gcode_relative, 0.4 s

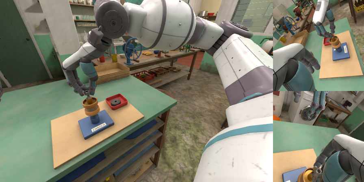R 592 -192 194, 0 0 -100, 84 55 0, 10, tips 21 41 153, 30 73 154, 6 70 155. L 663 58 241, 0 1 -100, -23 97 1, 70, tips 21 -13 153, 30 -103 154, 5 -103 154. Base. Camera 236 -67 393, 56 -64 -52, -75 -66 0

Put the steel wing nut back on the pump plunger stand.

T1 G91 G1 X-0.4 Y0.5 Z-5.5 A0.0 B0.0 C0.0 S0.0
T2 G91 G1 X0.0 Y0.0 Z0.0 A0.0 B0.0 C0.0 S70.6
